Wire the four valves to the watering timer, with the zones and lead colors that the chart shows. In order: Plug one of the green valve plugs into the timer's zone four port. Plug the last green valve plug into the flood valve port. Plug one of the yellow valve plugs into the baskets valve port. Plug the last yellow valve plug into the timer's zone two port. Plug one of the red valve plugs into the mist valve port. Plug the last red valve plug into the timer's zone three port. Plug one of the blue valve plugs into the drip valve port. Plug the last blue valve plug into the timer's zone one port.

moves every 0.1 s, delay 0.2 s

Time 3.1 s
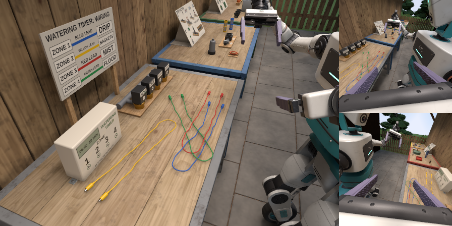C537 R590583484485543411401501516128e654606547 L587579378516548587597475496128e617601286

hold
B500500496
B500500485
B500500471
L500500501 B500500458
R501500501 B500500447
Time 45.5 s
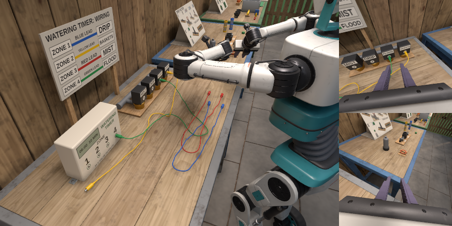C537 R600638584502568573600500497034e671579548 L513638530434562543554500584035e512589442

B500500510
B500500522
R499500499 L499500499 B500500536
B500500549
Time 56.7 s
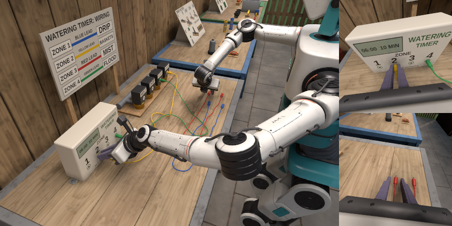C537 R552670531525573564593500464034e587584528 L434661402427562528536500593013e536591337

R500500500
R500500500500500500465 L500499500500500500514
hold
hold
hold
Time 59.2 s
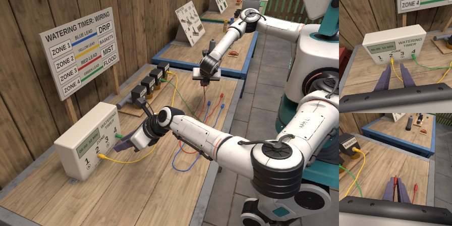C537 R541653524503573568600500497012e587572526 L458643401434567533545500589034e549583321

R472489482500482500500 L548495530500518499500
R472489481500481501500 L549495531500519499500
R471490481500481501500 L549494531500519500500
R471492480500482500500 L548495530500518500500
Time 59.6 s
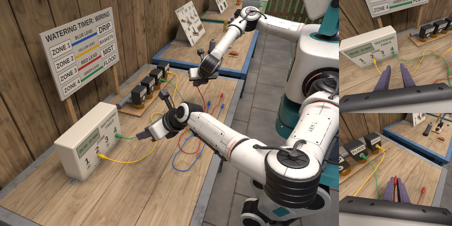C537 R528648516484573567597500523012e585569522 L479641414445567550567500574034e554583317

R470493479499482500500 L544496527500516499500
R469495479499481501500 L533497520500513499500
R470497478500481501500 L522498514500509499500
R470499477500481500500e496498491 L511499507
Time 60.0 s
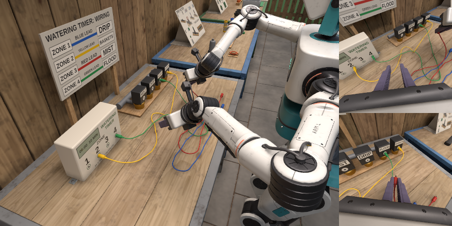C537 R515645507466573559587500550012e584567519 L497638426458567561583500556034e555583316

R469502477500482500500
R468504477500482501500
R468505476499481501500 L500501500
R468506476499481500500
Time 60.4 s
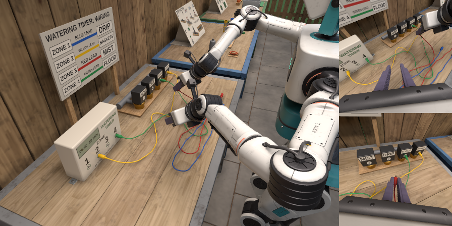C537 R501646496451573548570500572012e582568515 L500638428461568562585500553034e555583317

R467507478500481500500
R464512486500482501500
R464515494499484501500
R472514500499489501500
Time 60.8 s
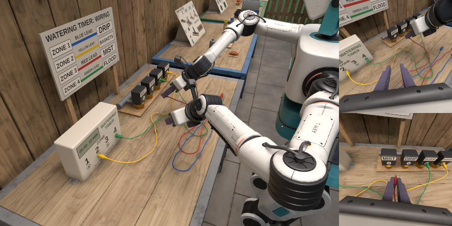C537 R486649487440573532547499588012e580573511 L500638428461568562585500553034e555583317

R481510503500493501500
R491505503
hold
R500500501
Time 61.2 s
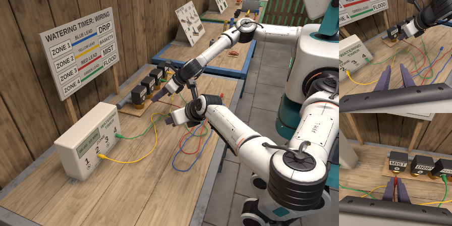C537 R477654487436573524535500594012e579579510 L500638428461568562585500553034e555583317

hold
R499500501
R492500503
R485500506
R484500506
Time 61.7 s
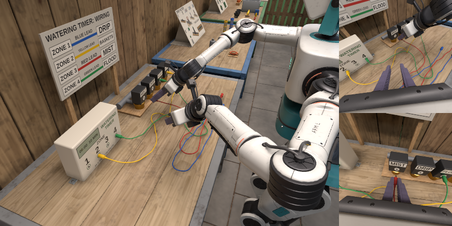C537 R477654488436573525536500593012e579580510 L500638428461568562585500553034e555583317

R486500506
R489500505
R490500504
R489499504
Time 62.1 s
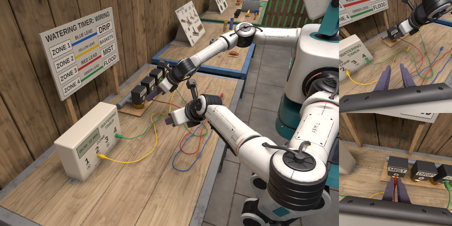C537 R470654490436573525536500593012e578583505 L500638428461568562585500553034e555583317

R488499504
R492499503
R497499501500499502500
R500499500
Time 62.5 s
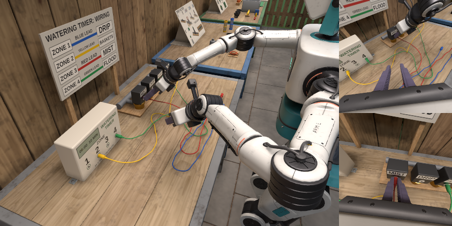C537 R468654491437574525536500593012e577585503 L501638428461568562585500553034e555583317

R502499499
hold
hold
R501499499500500500522 L505501506500502501500
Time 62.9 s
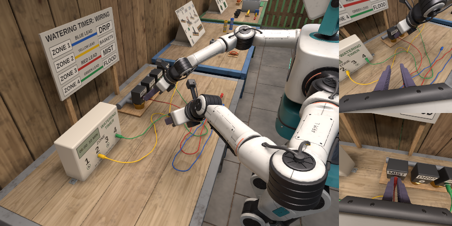C537 R468654491436573524535500593012e577584505 L500638428461568562585500553034e555583317

R500499500 L511502514500505500500
R499499500 L518504525500508500500e485498511
L524506533500510500500e479498517
R500499500 L528507538500511500500e476500522
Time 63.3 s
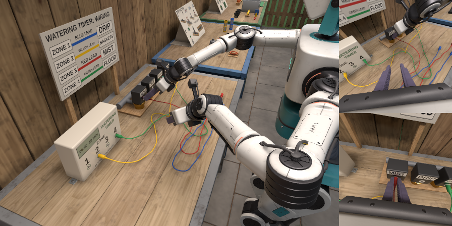C537 R468654491436573524535500594012e577584504 L503639432464568564587500549034e551583320

L530507541500512500500e474500526
L532508542501513500500e475500530
R501499500 L532509542501513500500
R504493499 L531510541500513500500
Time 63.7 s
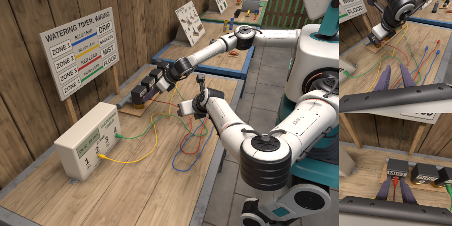C537 R468654491436573524535500594034e577584504 L516642450476568570595500533034e540583331

R509485498e501482508 L531509541500513500500
R518475500 L531510540500513500500
R528471505500501499500 L531510540501513500500
R535478519 L531511541501512500500e486506544
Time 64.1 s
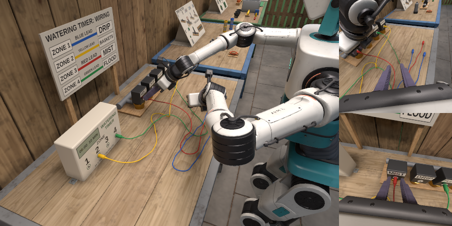C537 R471649490436573524535500594034e579577509 L530647469490568573599500513034e530585348

R538488532499502498500 L531511540500512500500e488503546
R538495539499502497500 L531512539500513500500e492505546
R538499540499502497500 L531512539500513500500e495505547
R538499539499502498500 L530512539501512500500e498503548
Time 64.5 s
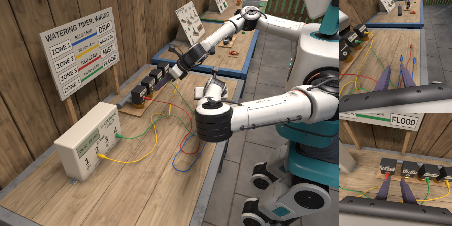C537 R486641501437574525538500593034e588566527 L543652487505568574600500493034e524588368

R539500539499502498500 L530513539501512500500
R538498540499502497500 L528512536500512500500
R538499540499502497500 L525511532500510500500
R537499538499502498500e537495526 L519509524500507500500
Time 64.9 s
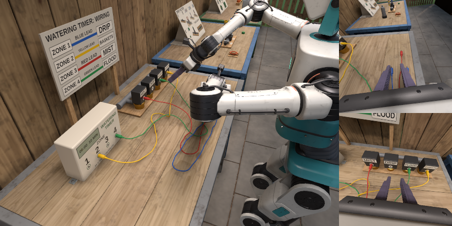C537 R503640518440576526540501592034e603562544 L557658504519567571597500474034e524589390

R533499535500502498500e535495521 L513505516501505500500
R525499526500502498500e526498514 L506502507
R516500517 L501501502500501500500
R508500508 L499500500
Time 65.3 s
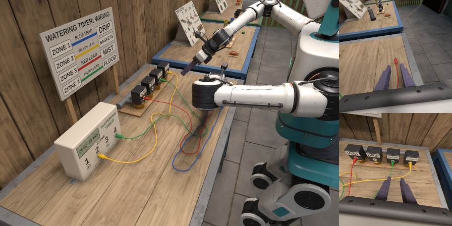C537 R518639534442577527542500591034e618561554 L564661514527567569593500464034e527592399

hold
R500500500
hold
L500500501
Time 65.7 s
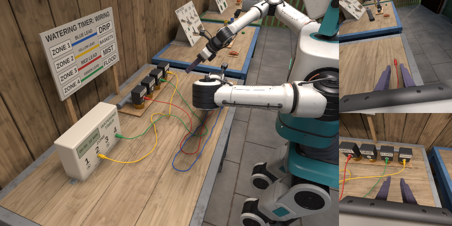C537 R521639537443578527543500590034e621561555 L564661514527567569593500464034e527592399

L503504507500499500500
L507509514500498500500
L510514520500498500500e509507523
L510517523500498500500
